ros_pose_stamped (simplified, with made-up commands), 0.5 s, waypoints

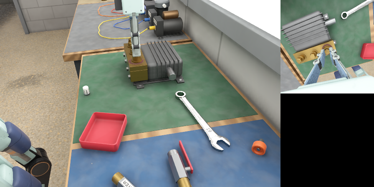R 521 -86 975, 0 0 -100, -44 -90 0, 19. Base. Camera 200 -681 1275, 39 71 -58, 86 -51 -6
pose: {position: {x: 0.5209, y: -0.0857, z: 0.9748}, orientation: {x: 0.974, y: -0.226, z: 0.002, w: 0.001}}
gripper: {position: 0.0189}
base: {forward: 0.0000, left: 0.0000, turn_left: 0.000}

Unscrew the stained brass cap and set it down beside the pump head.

pose: {position: {x: 0.5219, y: -0.0857, z: 0.9747}, orientation: {x: 1.000, y: -0.023, z: 0.002, w: 0.000}}
gripper: {position: 0.0000}
base: {forward: 0.0001, left: 0.0000, turn_left: 0.000}
